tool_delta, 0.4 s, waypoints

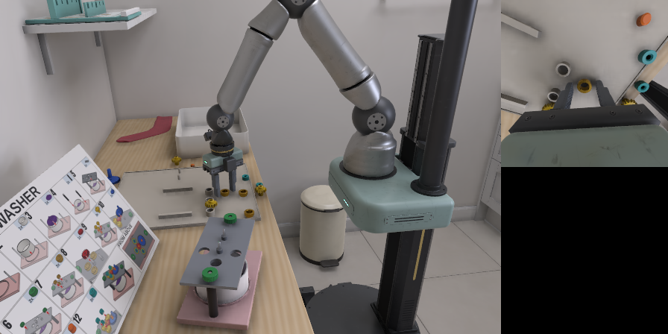R -91 545 1011, 0 100 0, 80 0 60, 44. Base. Camera 1372, -1 42 91, 100 3 0

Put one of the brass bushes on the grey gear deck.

R500500500500500500456 B500500500
